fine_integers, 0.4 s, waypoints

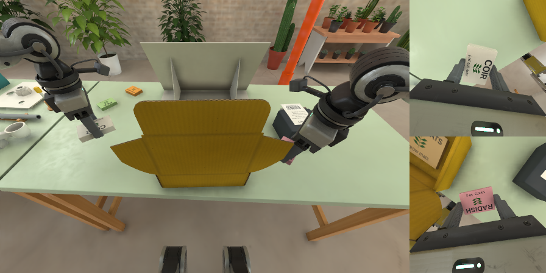R 357 -217 119, 14 16 -98, 75 -66 0, 69. L 422 304 131, 0 1 -100, -82 -57 0, 54. Base. Head 0 48. Camera 119 0 426, 67 0 -74, 0 -100 0
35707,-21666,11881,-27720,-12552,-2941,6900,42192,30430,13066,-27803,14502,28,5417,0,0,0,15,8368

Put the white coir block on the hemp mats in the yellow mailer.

40534,-21958,12634,-24780,-17126,-2566,6298,40935,15910,12597,-25475,18415,-26,4703,15,13,3,3,8368
